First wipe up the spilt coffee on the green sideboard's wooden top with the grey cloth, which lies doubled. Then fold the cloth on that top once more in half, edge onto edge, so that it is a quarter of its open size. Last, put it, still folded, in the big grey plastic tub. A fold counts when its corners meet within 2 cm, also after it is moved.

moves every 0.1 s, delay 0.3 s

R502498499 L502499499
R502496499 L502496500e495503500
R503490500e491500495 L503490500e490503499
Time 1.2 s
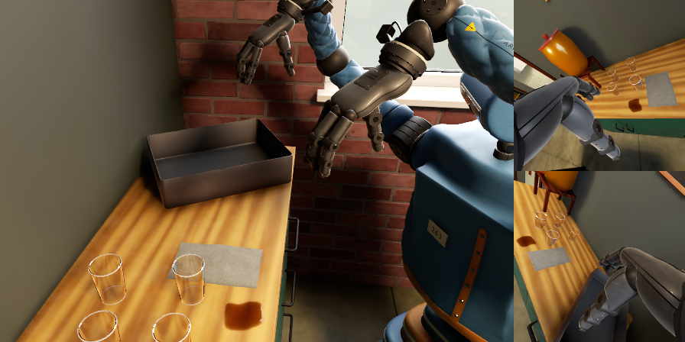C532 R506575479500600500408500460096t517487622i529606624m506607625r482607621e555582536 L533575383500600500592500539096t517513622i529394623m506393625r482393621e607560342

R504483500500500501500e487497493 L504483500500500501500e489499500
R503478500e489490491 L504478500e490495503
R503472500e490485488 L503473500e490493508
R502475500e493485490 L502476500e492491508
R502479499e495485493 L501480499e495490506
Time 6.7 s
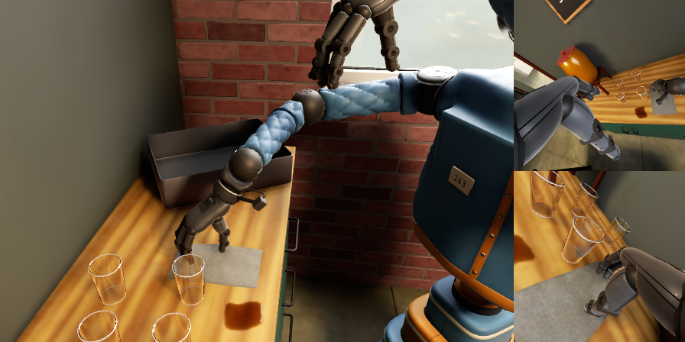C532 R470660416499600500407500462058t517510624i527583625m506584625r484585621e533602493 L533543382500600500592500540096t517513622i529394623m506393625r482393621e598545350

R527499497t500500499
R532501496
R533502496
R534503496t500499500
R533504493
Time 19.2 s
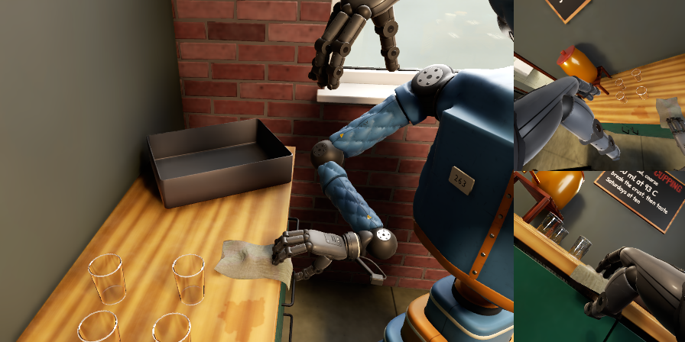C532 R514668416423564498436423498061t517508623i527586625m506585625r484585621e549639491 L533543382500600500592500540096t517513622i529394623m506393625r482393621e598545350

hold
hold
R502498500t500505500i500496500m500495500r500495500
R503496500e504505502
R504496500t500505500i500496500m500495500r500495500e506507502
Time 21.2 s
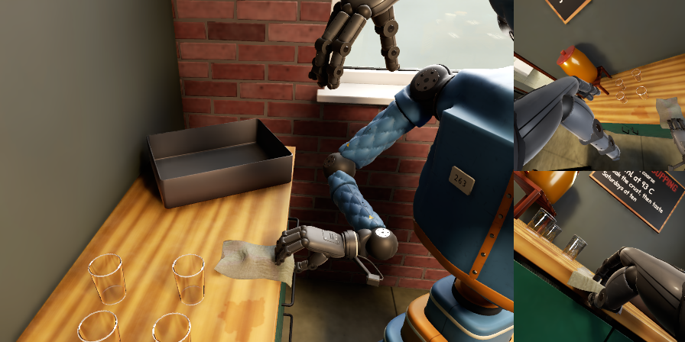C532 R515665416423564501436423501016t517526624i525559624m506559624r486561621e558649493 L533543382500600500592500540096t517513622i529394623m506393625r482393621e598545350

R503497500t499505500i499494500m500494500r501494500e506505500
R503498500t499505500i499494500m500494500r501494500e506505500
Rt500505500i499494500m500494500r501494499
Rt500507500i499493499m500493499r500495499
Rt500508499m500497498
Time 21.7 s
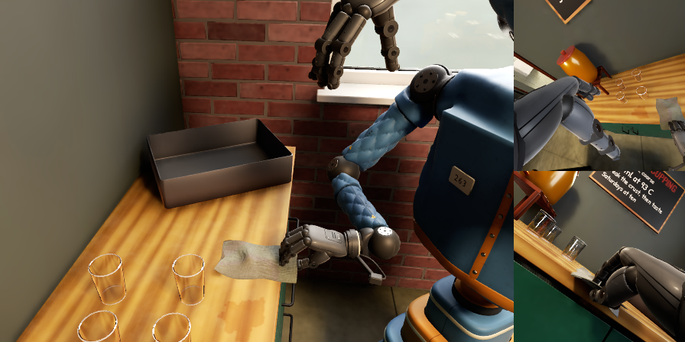C532 R516664416423564501436423501006t517532624i524554626m506554626r487553622e562652493 L533543382500600500592500540096t517513622i529394623m506393625r482393621e598545350

R500499500500500499500t500507498m500495497
R498494500500500495500t501511497i499492498m500493497
R495487501500501490500t502515495i499489496m500492496
R490480502500503486500t502516495m500492497
R485475502500503484500
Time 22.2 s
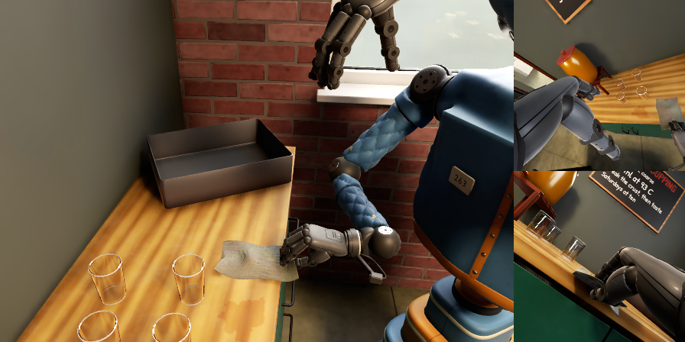C532 R516663415425566501434425501002t516533624i524552625m506551626r487548620e562651493 L533543382500600500592500540096t517513622i529394623m506393625r482393621e598545350

R482472502499503483500i499492497
R480470503499503483500t502517495e483484488
R477466503499503484500e480480487
R472463504499503485500
R469463504499502487500
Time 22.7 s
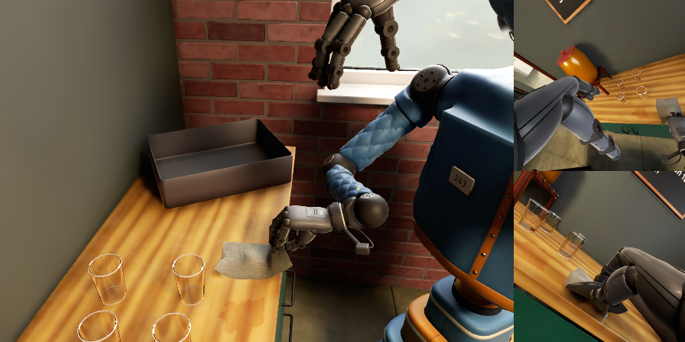C532 R508651417448586504415448506000t516533624i524549624m506548625r487548620e555646489 L533543382500600500592500540096t517513622i529394623m506393625r482393621e598545350

R467465504499502490500
R466467505499502493500
R465468506499501494500
R465468505499501494500
R466469505499501495500
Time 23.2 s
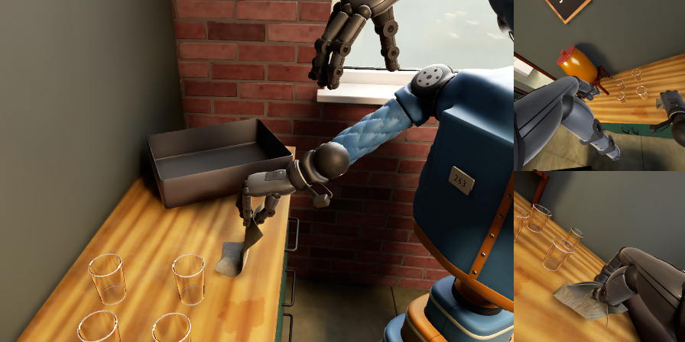C532 R488631419471595504405470511000t516533624i524549624m506548625r487548620e545633481 L533543382500600500592500540096t517513622i529394623m506393625r482393621e598545350

R472474504499501496500e488472492
R481482503499501498500
R496498501
R510515499
R520523498
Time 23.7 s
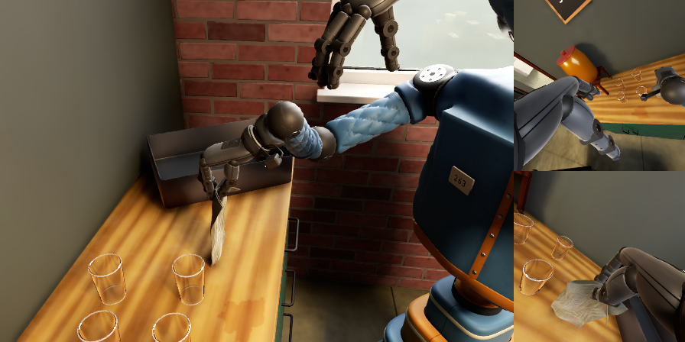C532 R474619421479598503403479513000t516533624i524549624m506548625r487548620e538618476 L533542382500600500592500540096t517513622i529394623m506393625r482393621e598545350

R525524497501500501500
R526524497
R526524497500500500500
R526524497
R526524496500500499500
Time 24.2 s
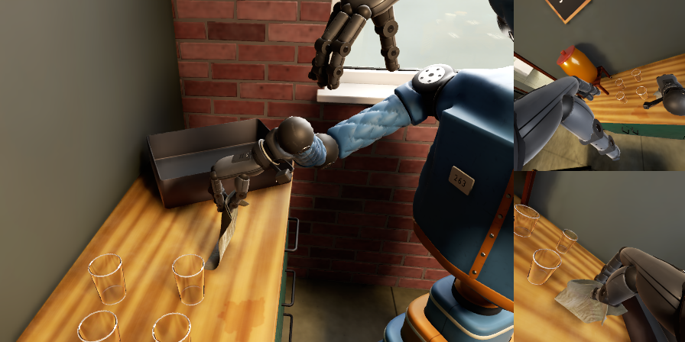C532 R485632420478597503403477513000t516533624i524549624m506548625r487548620e543628479 L533542382500600500592500540096t517513622i529394623m506393625r482393621e598545350

R523521497
R519517497e506510503
R511508499500500499500
R504502500
hold
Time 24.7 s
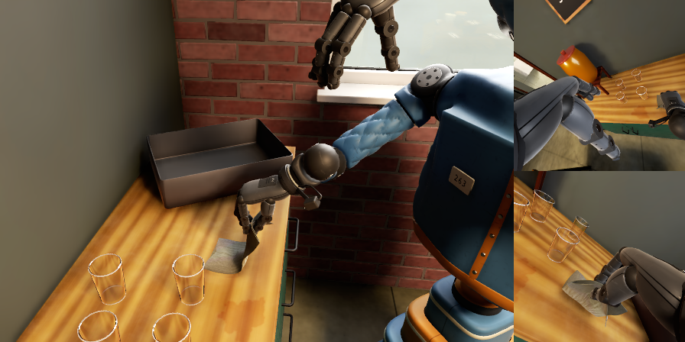C532 R496643418478598503403478513000t516533624i524549624m506548625r487548620e548638481 L533543382500600500592500540096t517513622i529394623m506393625r482393621e598545350

hold
hold
hold
hold
R492502502499502495500
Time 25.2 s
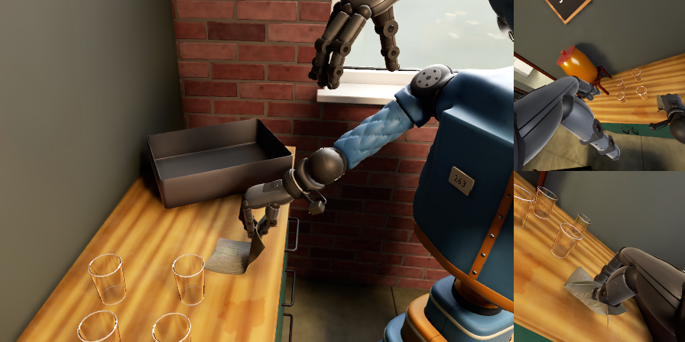C532 R497644418479598503403479513000t516533624i524549624m506548625r487548620e548638481 L533542382500600500592500540096t517513622i529394623m506393625r482393621e598545350

R483506504498503490500
R478509505498504487500
R477511505498504487500
R480511504498503490500
R484512504498503493500
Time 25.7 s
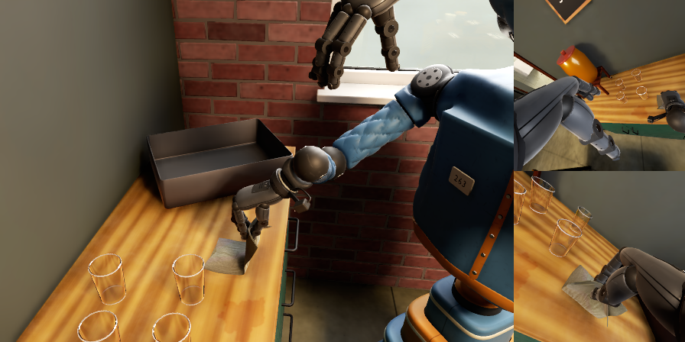C532 R490647420492600502402492517000t516533625i524549624m506548625r487548620e547636479 L533543382500600500592500540096t517513622i529394623m506393625r482393621e598545350

R486513504499503495500
R488514504499502497500
R490513503499501498500
R492512502500501499500
R496506501500501500500
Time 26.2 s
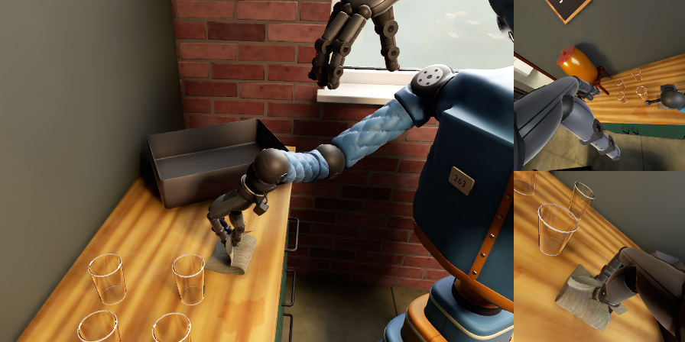C532 R481655422507600499403507523000t516533625i524549624m506548625r487548620e546633476 L533543382500600500592500540096t517513622i529394623m506393625r482393621e598545350

hold
R501499501500500500500
hold
hold
hold
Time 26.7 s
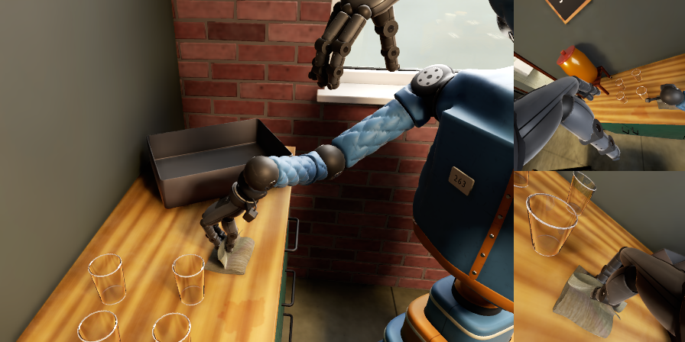C532 R479659422508600499403508524000t516533625i524549624m506548625r487548620e546633476 L533542382500600500592500540096t517513622i529394623m506393625r482393621e598545350

hold
hold
hold
hold
Rt502512496i500498499m500501499r500505501
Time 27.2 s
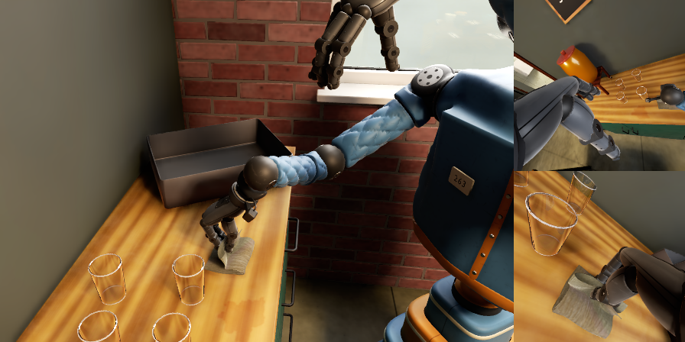C532 R478659422508600499403508524000t516533625i524549624m506548625r487548620e546633476 L533543382500600500592500540096t517513622i529394623m506393625r482393621e598545350

Rt501500499i501511502m500512500r499515501
Rt501491499i502516500m500517500r498520502
Rt501489499i502521501m500521501r499514500
Rt500489500i502517499m500514500r499509499
Rt500495500i501510499r499506499
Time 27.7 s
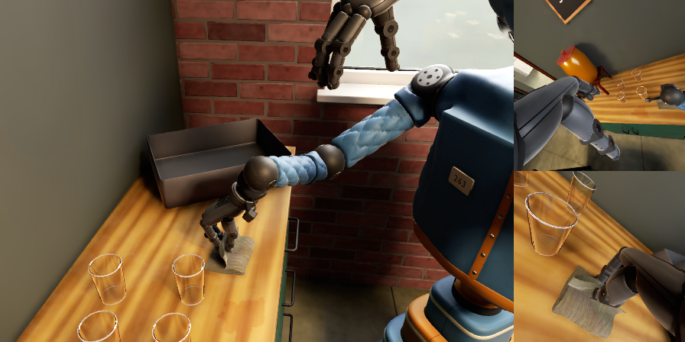C532 R478659422508600499403508524007t517533624i524555626m506557625r486560622e546633476 L533543382500600500592500540096t517513622i529394623m506393625r482393621e598545350

hold
hold
hold
hold
hold
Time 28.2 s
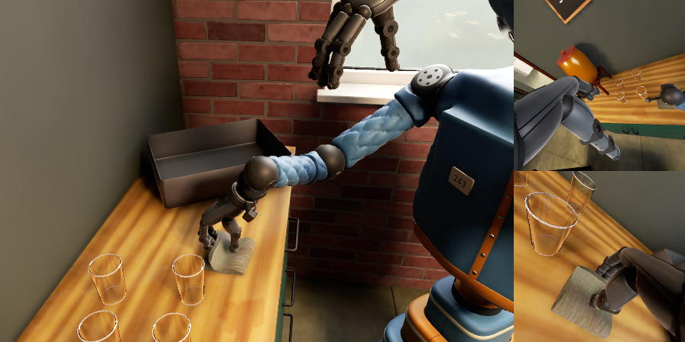C532 R478659422508600499403508524032t517522623i526571625m506571625r485571621e546633476 L533543382500600500592500540096t517513622i529394623m506393625r482393621e598545350

R500498500
R493497502
R485495504
R481492505
R482489505
